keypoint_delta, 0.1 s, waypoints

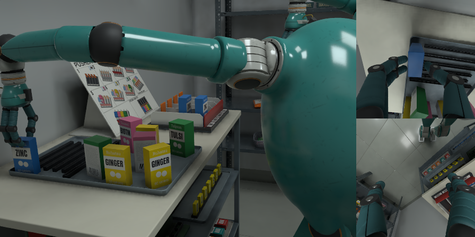R 411 153 1334, 0 100 1, -86 1 -51, 126, tips 0 -75 146, 12 74 147, -12 74 147. L -422 296 931, 1 100 -1, 24 1 97, 34, tips 0 26 146, 12 -24 147, -12 -25 147. Base. Camera 400, -1 27 96, 100 4 0

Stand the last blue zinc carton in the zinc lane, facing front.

R500500501499501498499499499 L501503499495499494500500511t500495500i500506500m500505500 B500500500
